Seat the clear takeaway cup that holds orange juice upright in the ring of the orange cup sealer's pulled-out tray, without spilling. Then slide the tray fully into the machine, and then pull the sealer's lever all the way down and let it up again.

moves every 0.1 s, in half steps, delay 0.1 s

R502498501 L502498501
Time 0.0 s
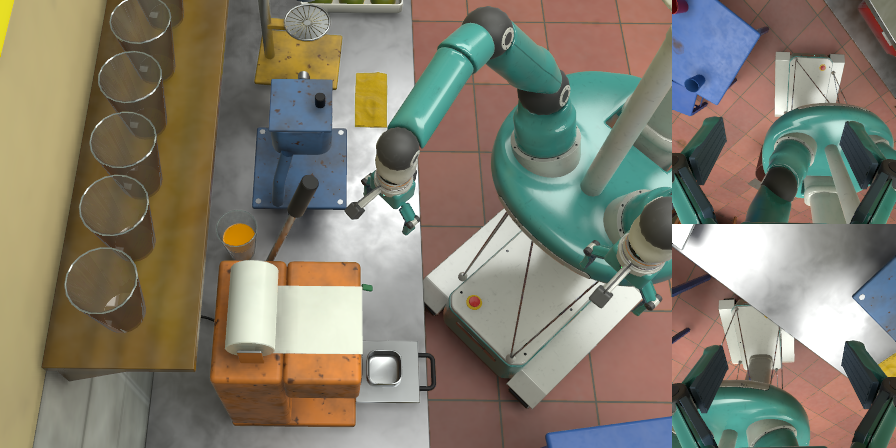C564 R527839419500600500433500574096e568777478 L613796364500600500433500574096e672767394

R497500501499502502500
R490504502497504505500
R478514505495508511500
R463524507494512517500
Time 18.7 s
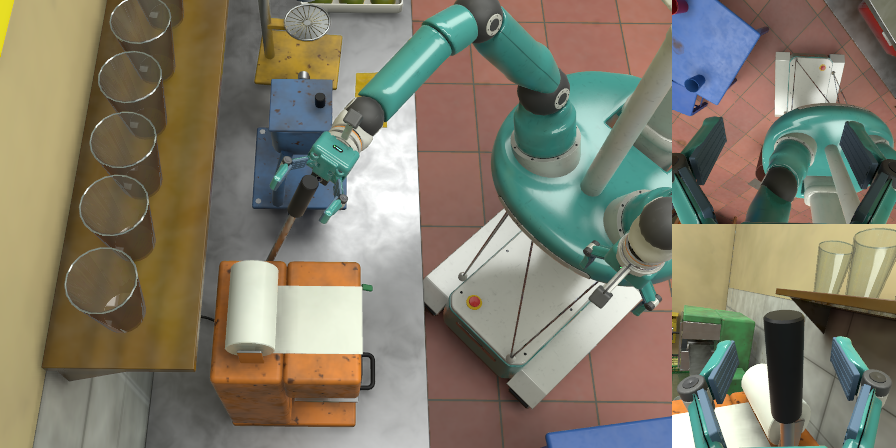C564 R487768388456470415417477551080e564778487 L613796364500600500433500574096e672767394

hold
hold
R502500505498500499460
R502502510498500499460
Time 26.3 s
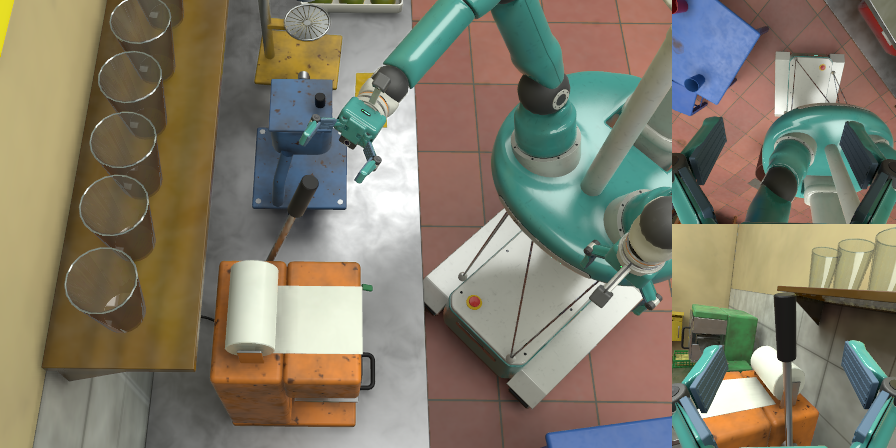C564 R499772409456470415417477551096e577770504 L613796364500600500433500574096e672767394

hold
R500498500
hold
hold
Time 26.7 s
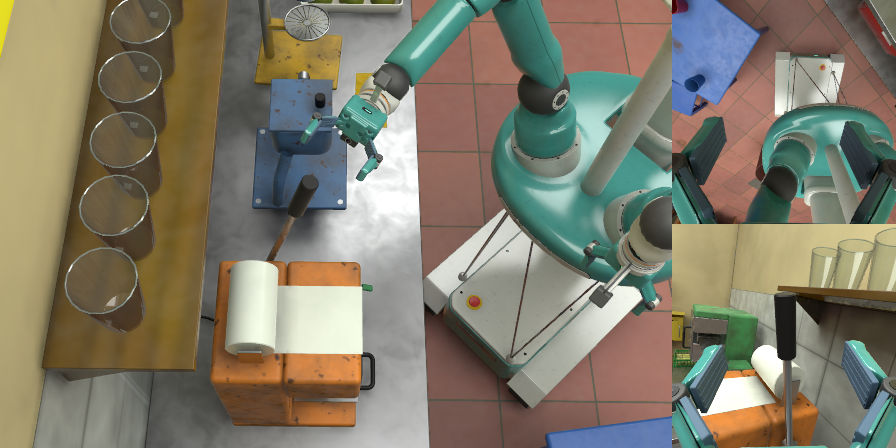C564 R500772410456470415417477551096e577770505 L613796364500600500433500574096e672767394

hold
hold
hold
hold
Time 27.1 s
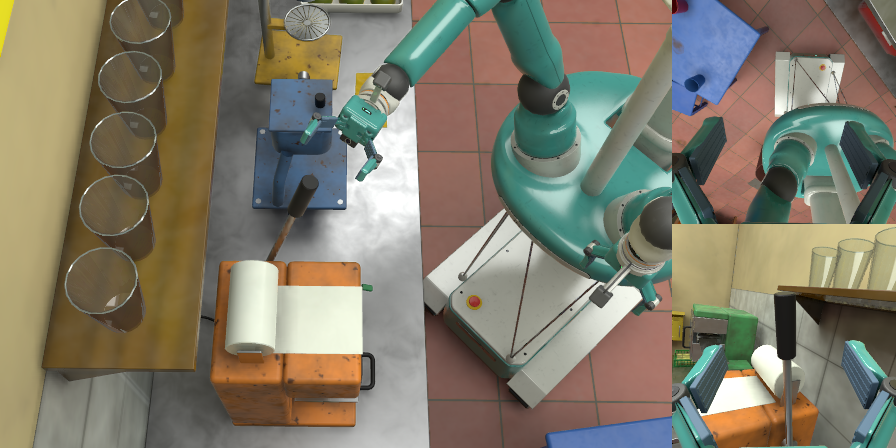C564 R500773410456470415417477551096e577770505 L613796364500600500433500574096e672767394

done
